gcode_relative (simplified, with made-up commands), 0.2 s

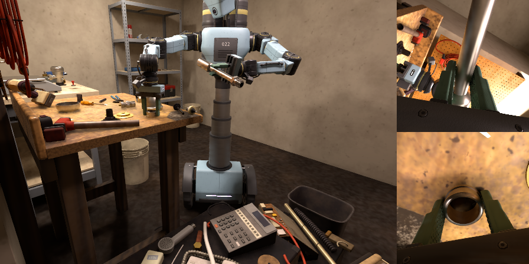R 605 -340 920, 0 -1 -100, -16 -99 1, 48. L 628 -75 1105, 64 -77 -1, 22 17 96, 20. Camera 1536 -90 1154, -95 -4 -32, -5 100 1

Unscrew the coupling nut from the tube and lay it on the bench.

T1 G91 G1 X0.0 Y-0.2 Z-2.1 A0.0 B0.0 C0.0 S44.9
T2 G91 G1 X0.0 Y0.0 Z0.0 A0.0 B0.0 C0.0 S0.1
